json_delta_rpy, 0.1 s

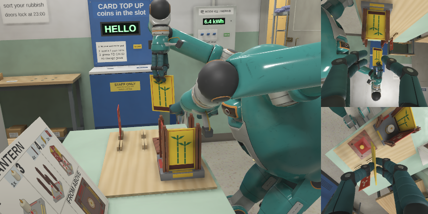R 412 -11 300, 1 5 -100, 49 87 5, 0, tips 0 -6 144, 12 7 146, -12 7 146. L 372 293 260, 2 -87 -50, 100 2 0, 31, tips 0 25 145, 12 -24 147, -12 -24 147. Base. Camera 512 952 464, -9 -96 -27, -99 10 -3

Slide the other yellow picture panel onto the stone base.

{"right": {"position": {"x": -8.6, "y": 20.8, "z": 6.4}, "rotation": {"roll": 0.2, "pitch": -0.2, "yaw": 6.6}}}
